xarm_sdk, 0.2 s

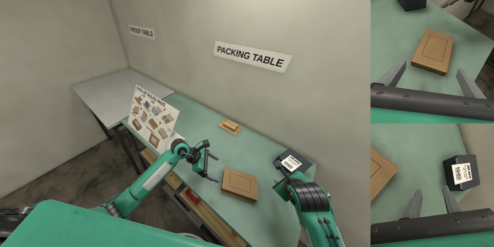R 462 -345 1021, 62 -21 -75, 51 -62 60, 40. L 456 -65 1015, 3 -81 -58, -100 -5 1, 100. Base. Camera 134 16 1592, 71 15 -69, 20 -98 0
right.set_servo_cartesian([462.2, -344.8, 1020.7, 141.7, -16.2, 52.0])
right.set_gripper_position(309)
left.set_servo_cartesian([455.8, -64.6, 1015.2, 179.2, -54.6, -86.7])
left.set_gripper_position(774)
base.move(0.0, 0.0, 0.0)

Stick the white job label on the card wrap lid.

right.set_servo_cartesian([478.6, -352.8, 1024.0, 135.6, -10.1, 48.9])
left.set_servo_cartesian([455.8, -64.5, 1015.0, 179.2, -54.6, -86.7])
base.move(0.0, 0.1, 0.0)
